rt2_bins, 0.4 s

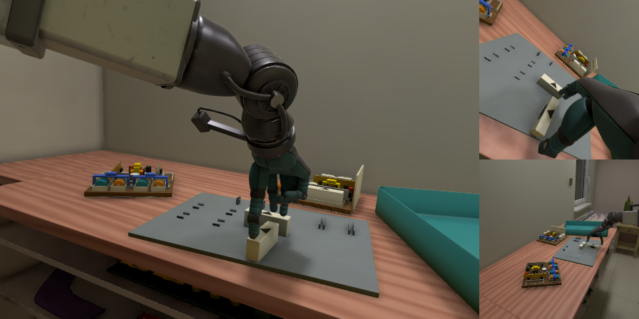R 459 -486 69, -1 0 -100, 93 -36 -1, 93, tips 15 -9 122, 24 102 120, 6 103 123, -9 32 79, -18 32 70. Base. Camera -6 -466 244, 98 7 -18, 8 -99 6

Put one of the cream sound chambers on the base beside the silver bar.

0 129 129 128 128 128 128 1 128 128 128 128 128 128 128 128 128 128 128 128 128 128 128 128 128 128
